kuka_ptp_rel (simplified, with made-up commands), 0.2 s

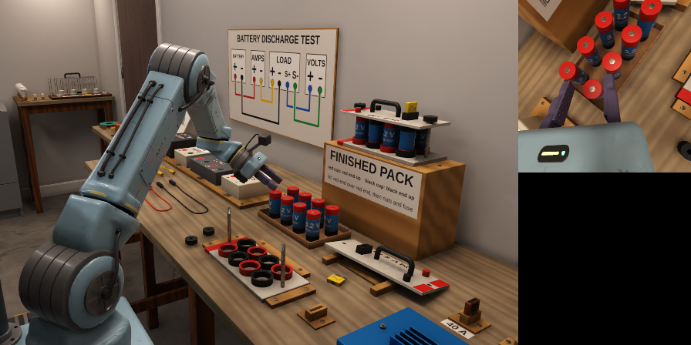R joints -31 41 17 92 -96 89 -78, 583 253 100, 54 -60 -58, -74 -67 1, 45. Torso joints 449. Camera -21 -648 467, 51 81 -29, 85 -53 0

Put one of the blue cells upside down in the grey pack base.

PTP_REL {A1 -0.41, A2 0.43, A3 -0.31, A4 -0.38, A5 -0.66, A6 -0.46, A7 -0.64}
